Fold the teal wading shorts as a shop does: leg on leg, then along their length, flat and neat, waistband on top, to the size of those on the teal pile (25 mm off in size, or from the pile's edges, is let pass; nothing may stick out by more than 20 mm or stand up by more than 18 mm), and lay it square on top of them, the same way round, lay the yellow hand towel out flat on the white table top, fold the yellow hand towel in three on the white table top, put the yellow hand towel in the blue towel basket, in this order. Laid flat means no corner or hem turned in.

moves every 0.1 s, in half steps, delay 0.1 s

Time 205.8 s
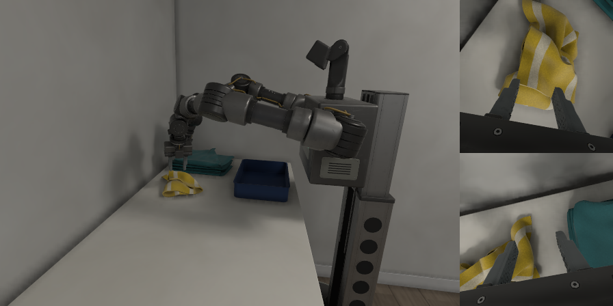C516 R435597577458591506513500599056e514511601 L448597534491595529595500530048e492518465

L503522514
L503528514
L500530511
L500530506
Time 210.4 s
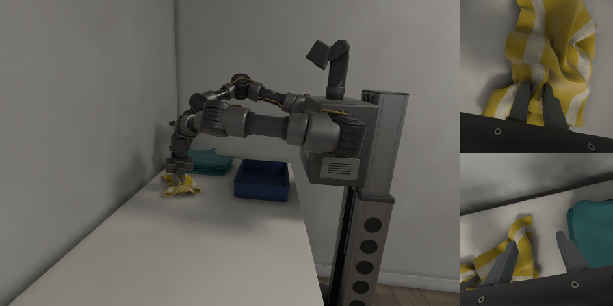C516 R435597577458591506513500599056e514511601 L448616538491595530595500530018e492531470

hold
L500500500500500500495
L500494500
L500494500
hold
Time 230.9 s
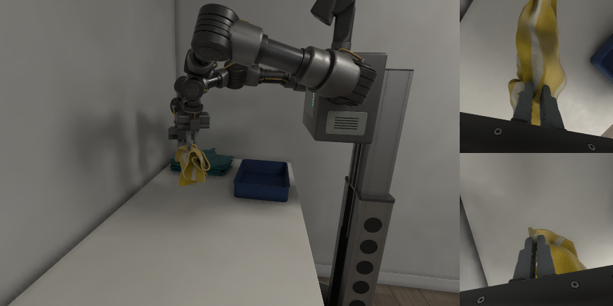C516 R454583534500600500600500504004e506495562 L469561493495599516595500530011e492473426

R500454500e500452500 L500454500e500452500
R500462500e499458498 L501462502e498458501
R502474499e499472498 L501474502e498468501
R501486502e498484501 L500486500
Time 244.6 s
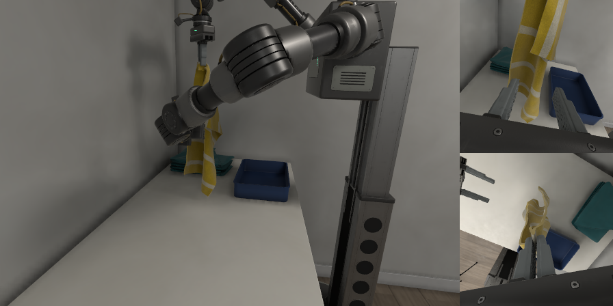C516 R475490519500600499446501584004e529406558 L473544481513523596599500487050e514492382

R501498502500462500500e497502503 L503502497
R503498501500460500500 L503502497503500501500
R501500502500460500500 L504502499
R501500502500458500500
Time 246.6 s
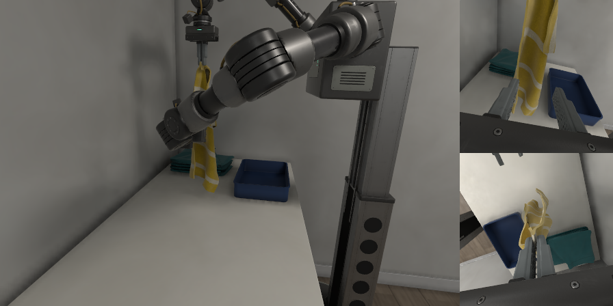C516 R475489519500600500404500528004e530405558 L474545480513521597599500487050e515493381

hold
hold
hold
hold
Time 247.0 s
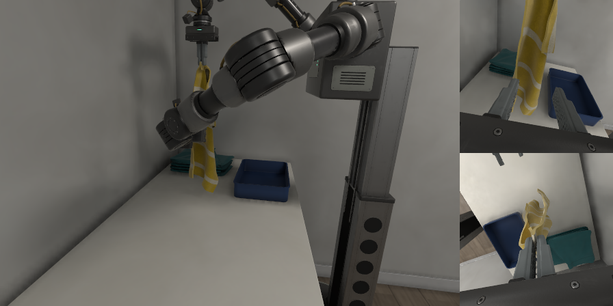C516 R475489519500600500404500528004e530405558 L474545480513521597599500487050e515493381

hold
hold
hold
hold
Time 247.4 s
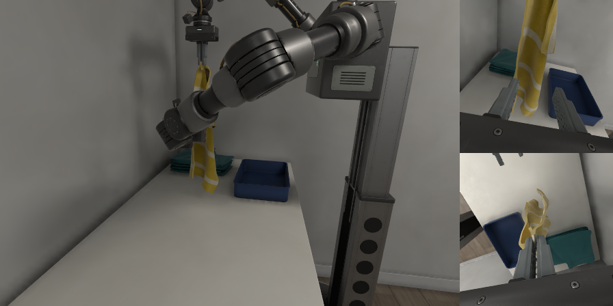C516 R475489519500600500404500528004e530405558 L474545480513521597599500487050e515493381

hold
hold
hold
hold
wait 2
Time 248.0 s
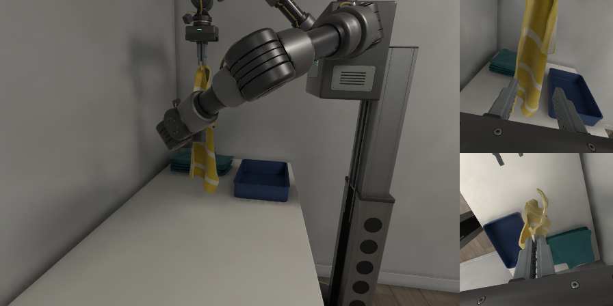C516 R475489519500600500404500528004e530405558 L474545480513521597599500487050e515493381

hold
hold
hold
hold
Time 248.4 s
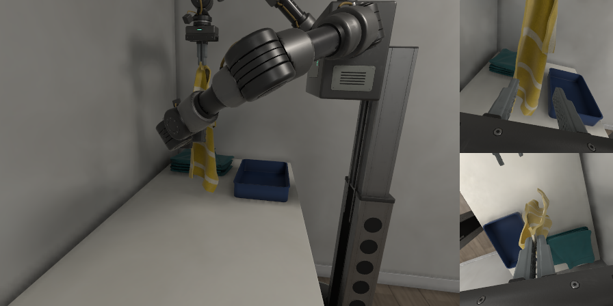C516 R475489519500600500404500528004e530405558 L474545480513521597599500487050e515493381

hold
hold
hold
hold
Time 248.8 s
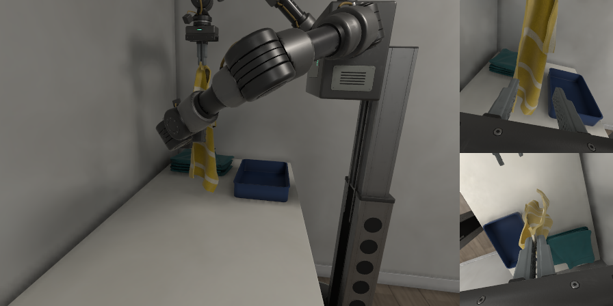C516 R475489519500600500404500528004e530405558 L474545480513521597599500487050e515493381

hold
hold
hold
hold
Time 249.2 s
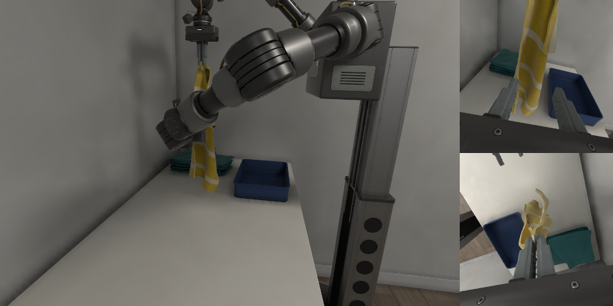C516 R475489519500600500404500528004e530405558 L474545480513521597599500487050e515493381

hold
hold
hold
hold
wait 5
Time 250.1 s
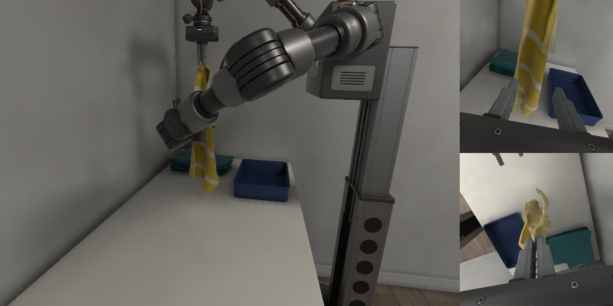C516 R475489519500600500404500528004e530405558 L474545480513521597599500487050e515493381

hold
hold
hold
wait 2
L502498506500502500494
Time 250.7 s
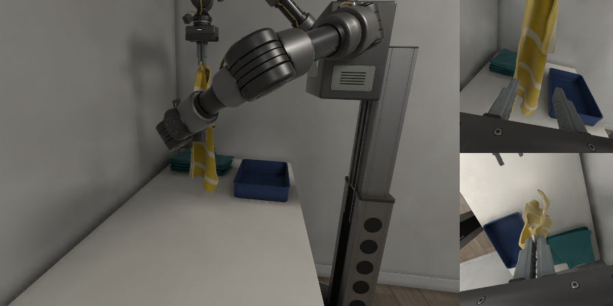C516 R475489519500600500404500528004e530405558 L474545480513521597599500487050e515493381

L503496514500506500500
L504492522500508500500
L504490528500510500500
L506486536502514499500
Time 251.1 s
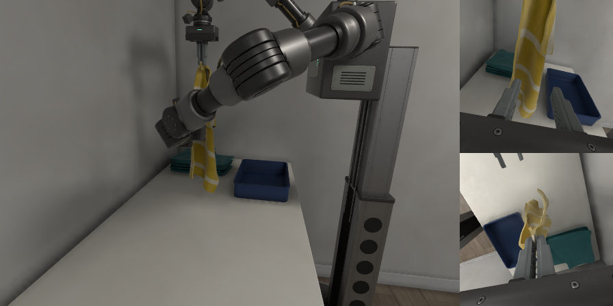C516 R475489519500600500404500528004e530405558 L474545483517521596599500483044e513493383

L506486542502516499500
L507486544502516499500
L506484542500516500500
L507484544500518500500
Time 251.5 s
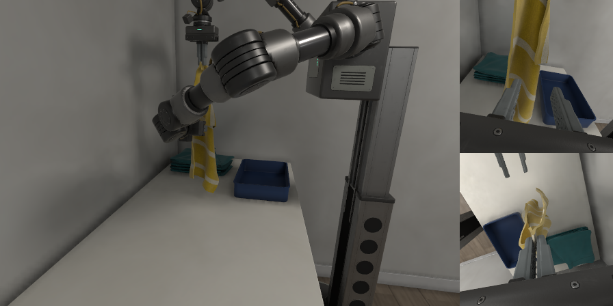C516 R475489519500600500404500528004e530405558 L475542491527519594596500473044e508492389

L509484543502518499500
L507486544502516499500
L506486542502516499500
L507486538502514499500
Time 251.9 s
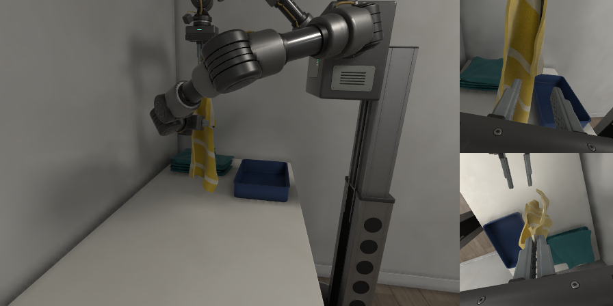C516 R475489519500600500404500528004e530405558 L477539499538518591592500462044e502491398

L506488534500512500500
L505490526500510500500
L504494518
L503498509500504500500
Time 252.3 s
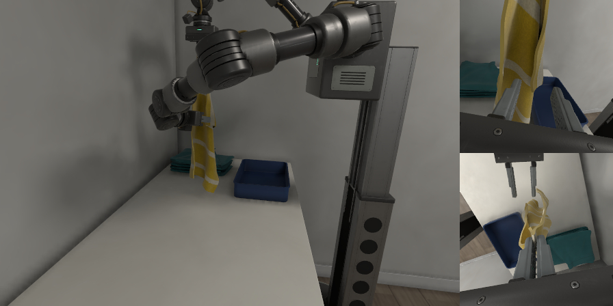C516 R475489519500600500404500528004e530405558 L478537506545518588589500454044e498490405

L501498504
hold
hold
hold
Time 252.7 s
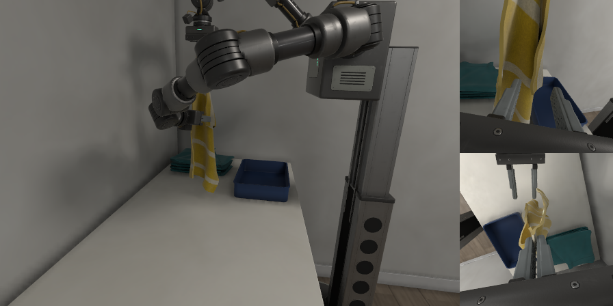C516 R475489519500600500404500528004e530405558 L478537506546518587588500453044e498490407

hold
L502502506
L506502511
L510504518
L512504521
L512504523
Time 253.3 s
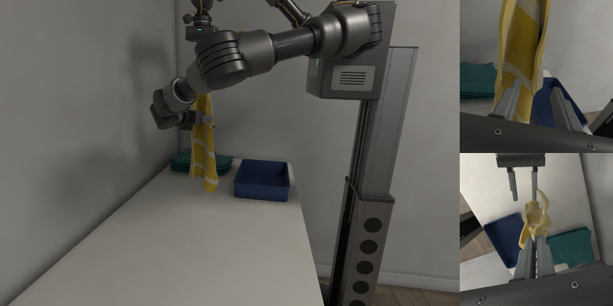C516 R475489519500600500404500528004e530405558 L479537508546518587588500453044e497490408

L513504525
L513504525
L515504524
L513504525
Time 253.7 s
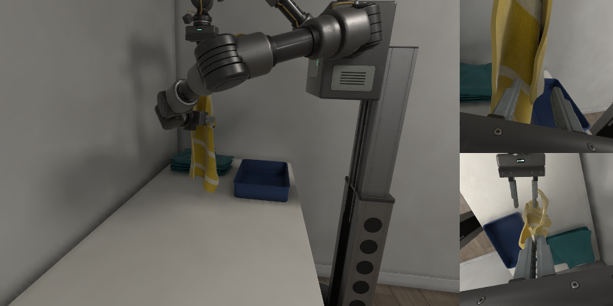C516 R475489519500600500404500528004e530405558 L481538513546518587588500453044e497492410

L513504525
L511504519
L507502514
hold
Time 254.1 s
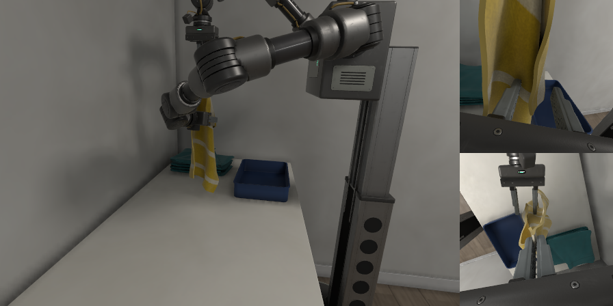C516 R475489519500600500404500528004e530405558 L484539517546518587588500453044e497493412

L501500504
hold
hold
hold
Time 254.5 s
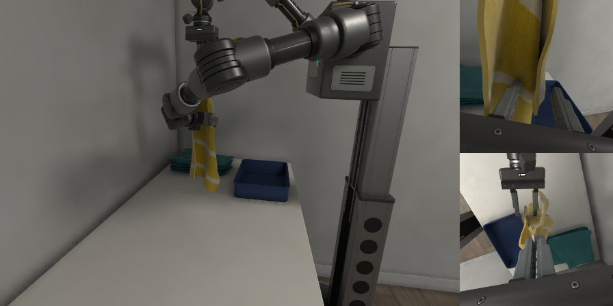C516 R475489519500600500404500528004e530405558 L484539518546518587588500453044e496494413

L502500499500500500460
L502500499500500500460
L500500500500500500460
L500500500500500500460
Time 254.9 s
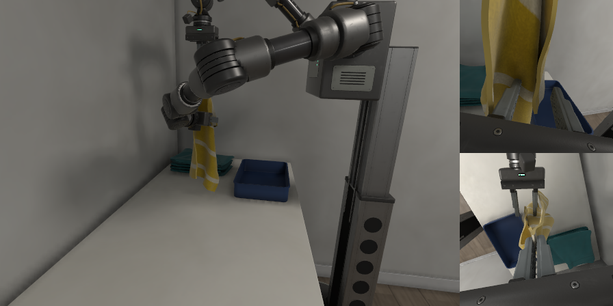C516 R475489519500600500404500528004e530405558 L484539518546518587588500453042e496494413

L500500500500500500473
hold
hold
hold
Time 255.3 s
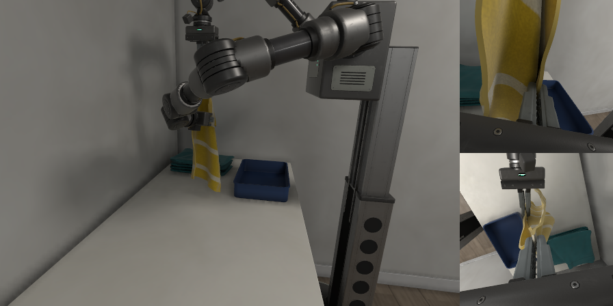C516 R475489519500600500404500528004e530405558 L484539518546518587588500453003e496494413

hold
hold
hold
hold
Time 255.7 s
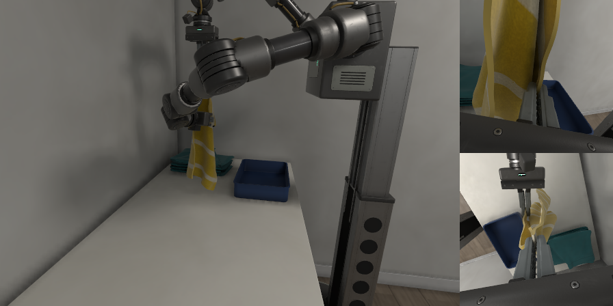C516 R475489519500600500404500528004e530405558 L484539518546518587588500453003e496494413

hold
hold
R501500502500504500500 L501498497
R501500502500512500500 L504498492498498501500
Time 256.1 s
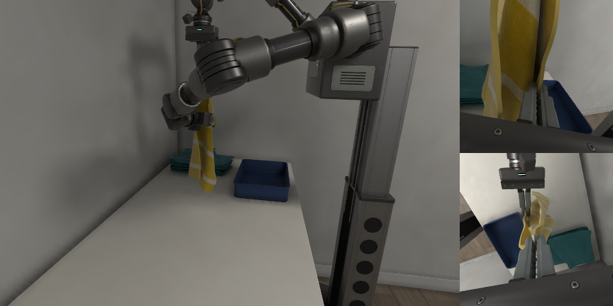C516 R475489519500600500404500528004e530405558 L484539518546518587588500453003e496494413

R501502504500520500500 L504498488496496501500
R502504506500528500500 L505496483494496502500
R503504509500534500500 L503494478495494504500
R502504512500540500500 L505492477493494505500
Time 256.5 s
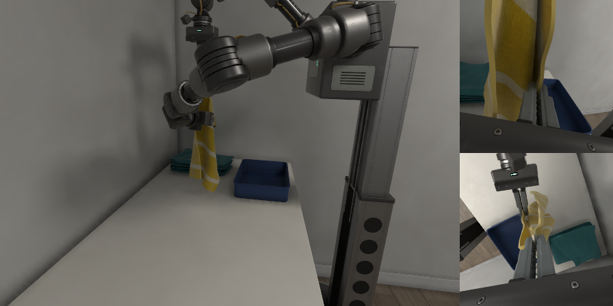C516 R475490520500600500408500539004e529405559 L485539516544520588589500455003e497492409

R502504512500542500500 L504492475492494503500
R501506510500542500500 L503490478491494503500
R500506511500542500500 L500490477491494503500
R500506511500540500500 L501490478491494503500
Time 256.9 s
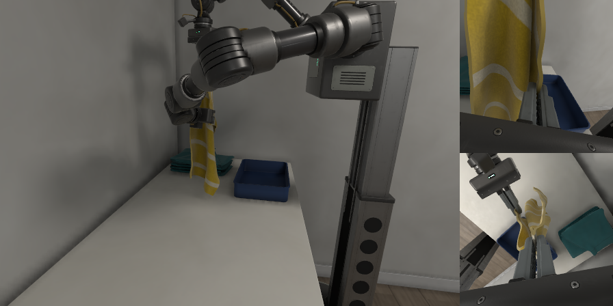C516 R476491522500600500420500560004e528406562 L485538512540525588591500459003e499489403

R500504511500540500500 L500490477491492503500
R500504511500540500500 L499488479489492504500
R500504511500538500500 L497486480489492506500
R500504511502538499500 L498486482489492504500
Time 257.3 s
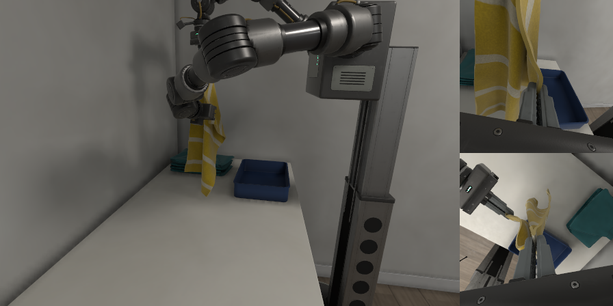C516 R475492524500600499442501582004e526408565 L485535507535532588593500464003e500484398

R500504511502538499500 L498486482489492504500
R500504511500536500500 L498486484487494505500
R500504511500536500500 L498486482487492505500
R498504511500536500500 L497484484487492505500
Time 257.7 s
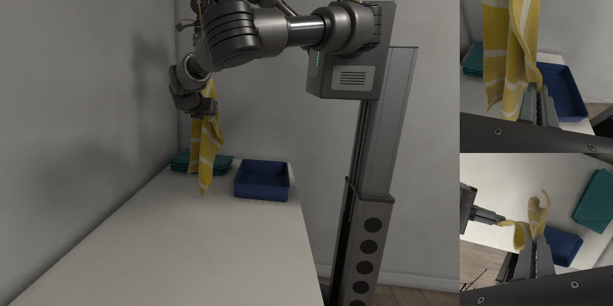C516 R475493526500600500465500594004e524410567 L485533503529540587595500468003e502479394

R496502512499538503500 L495482485485492505500
R493502511499540503500 L490478484482492504500
R491504512499540503500 L490478482482492504500
R488504513499540504500 L488476483480492503500
